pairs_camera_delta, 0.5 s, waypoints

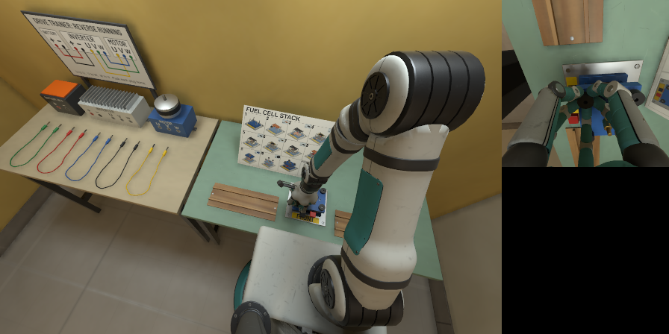R 206 150 869, 0 52 86, 95 -27 17, 20, tips 0 -18 146, 18 -7 146, 12 13 146, -8 15 146, -17 -3 145. Base. Camera 909, 0 -51 -86

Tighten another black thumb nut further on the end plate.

position x=+0 y=+1 z=+1 rotation rx=+0.2 ry=+5.2 rz=+8.6 grip=-15 thumb thumb_x=+0 thumb_y=+19 thumb_z=-13 index index_x=-29 index_y=+13 index_z=-21 middle middle_x=-21 middle_y=-20 middle_z=-20 ring ring_x=+13 ring_y=-25 ring_z=-19 little little_x=+28 little_y=+0 little_z=-19 | base forward=+0 left=+0 turn_left=+0.0
